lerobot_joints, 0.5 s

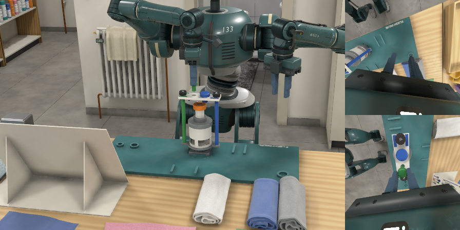R joints 124 15 -104 90 -57 87 153, 425 -15 281, 0 0 -100, 99 13 0, 24. L joints 103 56 -82 102 102 -106 -163, 440 274 257, 0 0 -100, 52 85 0, 34. Torso joints 414. Base. Camera 2061 303 886, -89 -22 -40, -22 98 -4
{"right_j1.pos": 124.0, "right_j2.pos": 15.1, "right_j3.pos": -103.9, "right_j4.pos": 90.1, "right_j5.pos": -57.5, "right_j6.pos": 86.6, "right_j7.pos": 152.6, "right_grip.pos": 22, "left_j1.pos": 103.1, "left_j2.pos": 56.0, "left_j3.pos": -82.1, "left_j4.pos": 102.0, "left_j5.pos": 101.6, "left_j6.pos": -106.5, "left_j7.pos": -163.4, "left_grip.pos": 30, "t1.pos": 414.4, "forward.pos": 0.0, "left.pos": 0.0, "turn_left.pos": 0.0}

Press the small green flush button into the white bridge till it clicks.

{"right_j1.pos": 123.0, "right_j2.pos": 15.4, "right_j3.pos": -104.8, "right_j4.pos": 91.3, "right_j5.pos": -58.6, "right_j6.pos": 85.1, "right_j7.pos": 153.0, "right_grip.pos": 0, "left_j1.pos": 103.1, "left_j2.pos": 56.0, "left_j3.pos": -82.1, "left_j4.pos": 102.0, "left_j5.pos": 101.6, "left_j6.pos": -106.5, "left_j7.pos": -163.4, "left_grip.pos": 30, "t1.pos": 414.4, "forward.pos": -0.1, "left.pos": 0.1, "turn_left.pos": 0.0}
